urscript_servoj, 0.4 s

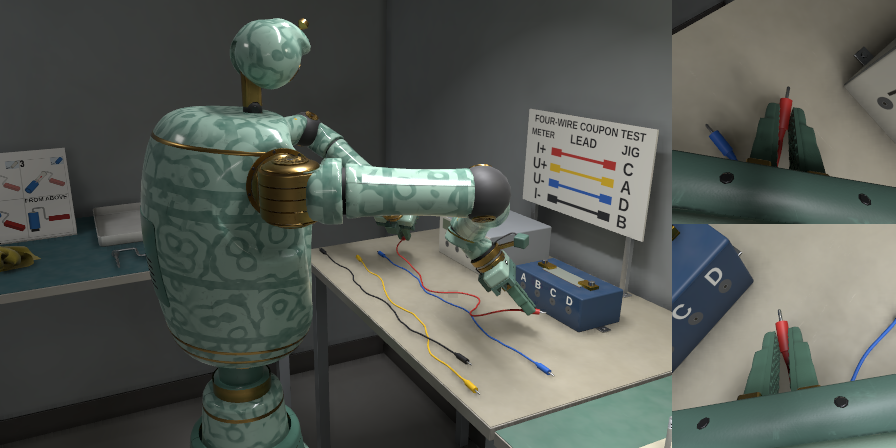R joints 96 22 -121 91 -157 90 95, 582 -200 916, 52 -39 -76, -60 -80 0, 10. L joints 97 42 -122 100 -163 87 93, 559 329 914, 49 43 -76, 65 -76 0, 11. Torso joints 357. Base. Camera -219 -1173 1492, 34 89 -31, 93 -36 -2
servoj([1.6824, 0.3895, -2.1178, 1.5859, -2.7454, 1.5785, 1.6564]) # right
rq_move(231) # right
servoj([1.6890, 0.7409, -2.1324, 1.7449, -2.8468, 1.5100, 1.6182]) # left
rq_move(230) # left
set_torso([0.357])
set_base([0.000, 0.000, 0.0000])

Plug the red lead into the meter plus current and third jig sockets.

servoj([1.6655, 0.4304, -2.1058, 1.6043, -2.7859, 1.3535, 1.5322]) # right
rq_move(255) # right
servoj([1.6810, 0.7362, -2.1304, 1.7639, -2.8611, 1.2973, 1.5186]) # left
rq_move(255) # left
set_torso([0.358])
